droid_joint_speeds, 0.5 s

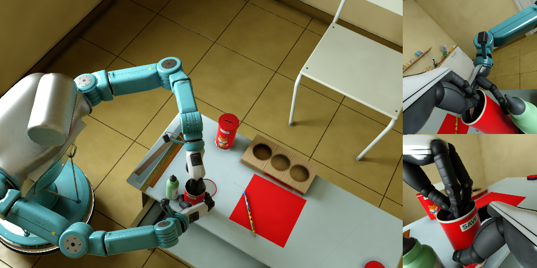R joints 102 -2 -52 45 99 -61 14, 693 137 67, -48 67 -57, 81 59 0, 65, tips 16 8 124, 21 87 125, 4 88 125. L joints 128 46 -83 95 94 -54 6, 691 135 137, 17 -17 -97, -69 69 -24, 0, tips 15 -45 123, 26 -50 125, 5 -50 125. Torso joints 25. Camera 1012 -573 1669, -22 49 -84, 86 51 7

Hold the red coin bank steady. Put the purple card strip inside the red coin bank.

[0.00, 0.00, 0.00, 0.00, 0.00, 0.00, 0.00, 0.49, 0.000, 0.000, 0.000, 0.000, -0.002, 0.000, 0.000, 0.000, 0.000, 0.00, 0.00, 0.00, 0.00, 0.00, 0.00, 0.00, 0.75, -0.005, 0.080, 0.020, 0.002, -0.061, 0.012, -0.001, -0.049, 0.007, 0.000]
